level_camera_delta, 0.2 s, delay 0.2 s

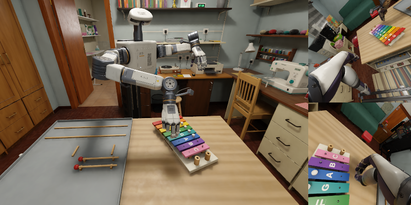R 85 416 505, -1 100 0, 5 0 -100, 7, tips 15 37 124, 24 59 125, 6 58 125, -10 43 56, -22 42 51. L 300 224 1013, 0 100 0, -26 0 96, 96, tips 15 12 123, 21 -106 124, 4 -106 125, -13 -107 122, -28 -104 102. Base. Camera 533, 0 45 89, 100 1 0

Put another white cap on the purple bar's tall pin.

R601511516500484499493t501510497i499494498m500496498r500500500l500500500 L500500500 B500500500
